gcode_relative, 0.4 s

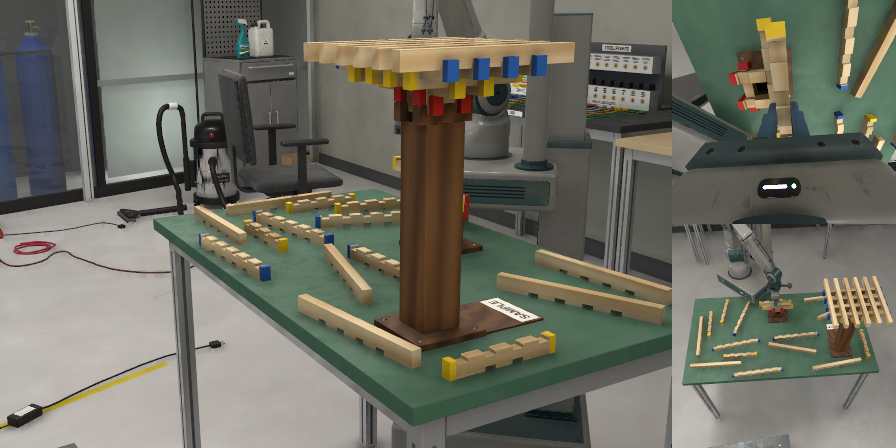R 150 395 957, 0 1 -100, 74 68 0, 17. Base. Camera -80 2083 1293, 23 -94 -26, -97 -24 -1

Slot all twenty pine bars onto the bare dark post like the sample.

G91 G1 X-49.7 Y-29.9 Z-27.4 A0.0 B0.0 C0.0 S0.1
